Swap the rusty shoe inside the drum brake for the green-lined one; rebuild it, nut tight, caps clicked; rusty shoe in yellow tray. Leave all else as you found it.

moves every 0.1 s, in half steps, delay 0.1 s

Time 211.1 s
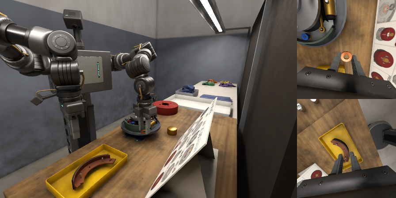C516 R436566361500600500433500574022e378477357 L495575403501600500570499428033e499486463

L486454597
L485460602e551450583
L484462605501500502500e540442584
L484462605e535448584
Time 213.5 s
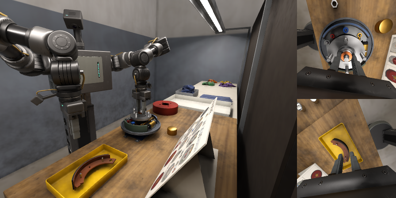C516 R436566361500600500433500574022e378477357 L489575443500600500570500428033e518480490

hold
hold
L500504500500500500510
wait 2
L500504500
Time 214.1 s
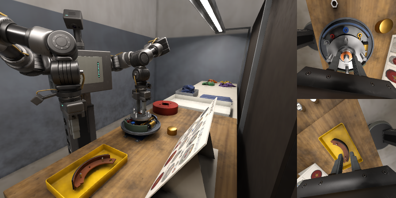C516 R436566361500600500433500574022e378477357 L489575443500600500570500428043e518480490

L500490500
L500468500e494472509
L502440506500498500500e492452522
L503416515500494500500e492440536
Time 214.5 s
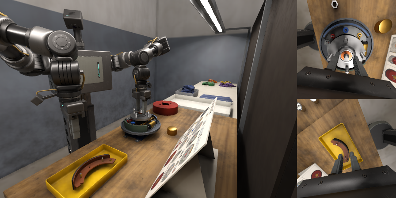C516 R436566361500600500433500574022e378477357 L490569443500600500570500429043e517476492

L510434538500480500493e506460553
L521484570500464500500e524492570
L531534592500452500500
L532560598500448500500
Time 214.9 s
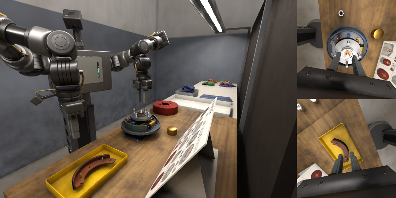C516 R436566361500600500433500574022e378477357 L493563455500600500584500445036e521473505

L530568595500450500500
L527570594500450500500
L527570590500452500500
L526574588501454502500e522556579
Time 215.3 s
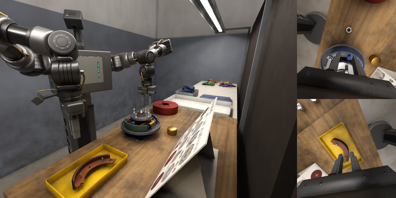C516 R436566361500600500433500574022e378477357 L499576471500600499596500474036e529484521

L523578573501462502500
L516584551500472500500
L508578528500486500500
L502562511500494500500
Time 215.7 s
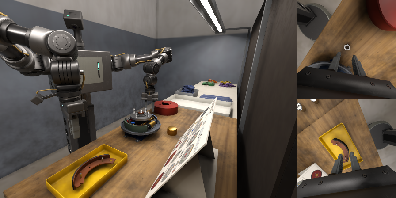C516 R436566361500600500433500574022e378477357 L503594485499600500600501498036e532497531

L499538503
L499518498
hold
hold
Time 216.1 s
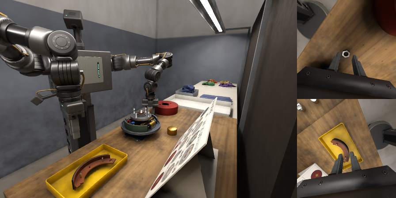C516 R436566361500600500433500574022e378477357 L503599485500600500600500499036e532501530

hold
hold
hold
L500498500
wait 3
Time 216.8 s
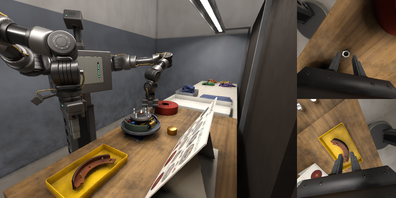C516 R436566361500600500433500574022e378477357 L503599485500600500600500499036e532500530

L497514499
L496528500
L497532499502500499500
L500528500
L500516500
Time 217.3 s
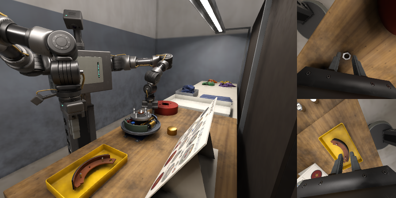C516 R436566361500600500433500574022e378477357 L503604485500600500600500499036e532505528

L498506501
hold
L500500500499500498465
hold
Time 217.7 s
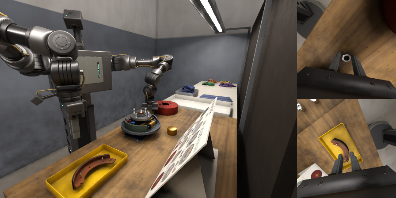C516 R436566361500600500433500574022e378477357 L502605485500600500600500499036e532505528

hold
hold
hold
hold
L500478500e499480503
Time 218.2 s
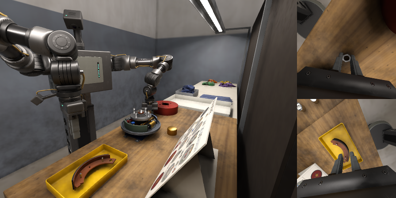C516 R436566361500600500433500574022e378477357 L503605485501600500600499499023e532505528

L500456500e498462504
L499432498e497448509
L497418499e495440518
L497408495501498502500e490434514
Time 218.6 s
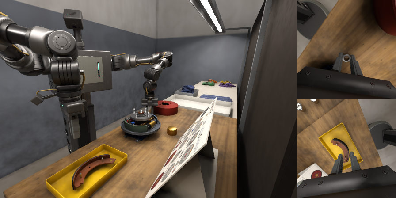C516 R436566361500600500433500574022e378477357 L502593485501600499600499499023e532496530

L495406489501496502500e486432504
L490410466501488502500e484434479
L483422444500480500500e482438454
L476438423500472500500e480446428
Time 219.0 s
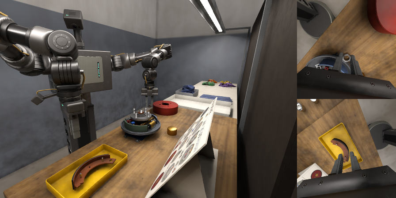C516 R436566361500600500433500574022e378477357 L500574477501600499600500509023e529483527

L471452411500468500500
L470460405500466500500
L470462402500466500500
L470462402500464500500
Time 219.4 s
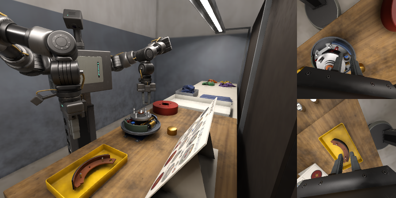C516 R436566361500600500433500574022e378477357 L495566460501600500595499530023e523475509

L471466407498466501500
L474488419498470501500e470490431
L480514439498478501500
L490532466500488500500
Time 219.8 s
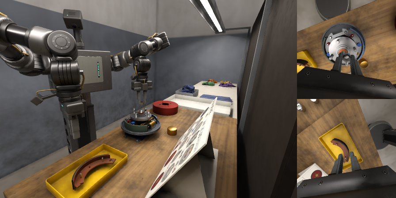C516 R436566361500600500433500574022e378477357 L489564444500600500587500549023e517473494

L497534488
L502522499
hold
hold
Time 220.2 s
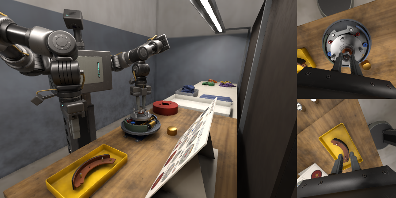C516 R436566361500600500433500574022e378477357 L489568442500600500586500550023e517476491

hold
hold
L500502500
L500504500
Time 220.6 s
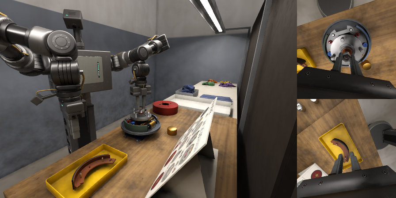C516 R436566361500600500433500574022e378477357 L489568442500600500586500550023e517476491

L500508500
L500510500
L500514500
L500514500
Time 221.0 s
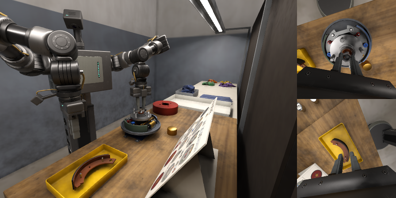C516 R436566361500600500433500574022e378477357 L489571442500600500586500550023e517478491

L498514501
L498510501
hold
hold
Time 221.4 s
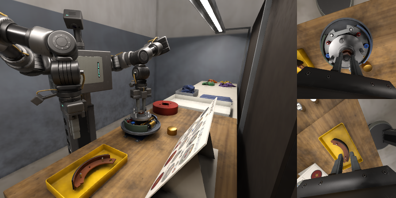C516 R436566361500600500433500574022e378477357 L489572442500600500586499550023e518479490

L497502499500544500500
L497502499500588500500e494488499
L497502499500612500500
L498502501500616500500
